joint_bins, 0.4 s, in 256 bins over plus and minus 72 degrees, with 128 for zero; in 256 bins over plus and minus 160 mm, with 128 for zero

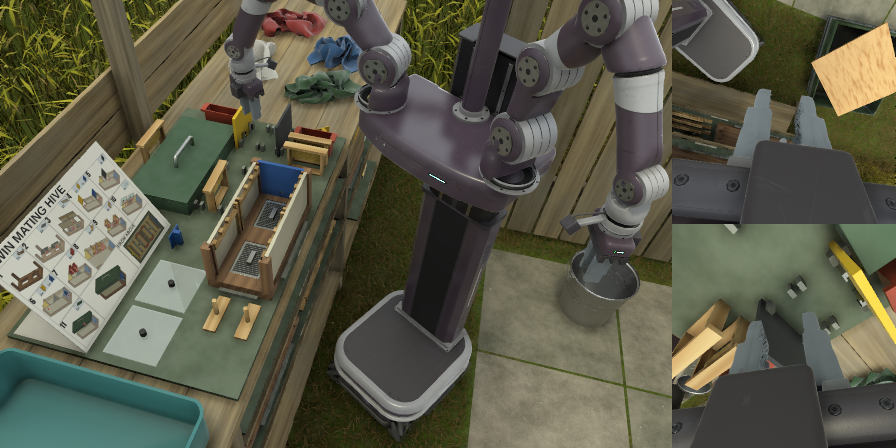R joints 71 39 28 86 -9 29 -64, 177 -578 184, -8 1 -100, 0 -100 -1, 33. L joints 72 2 18 130 -1 30 57, 138 437 335, -1 1 -100, 78 63 0, 24. Torso joints 935. Base. Camera 969 544 1151, -49 -47 -73, -71 70 3

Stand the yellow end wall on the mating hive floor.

141 153 113 99 142 144 62 89 128 128 128 128 128 128 128 65 128 128 128 128
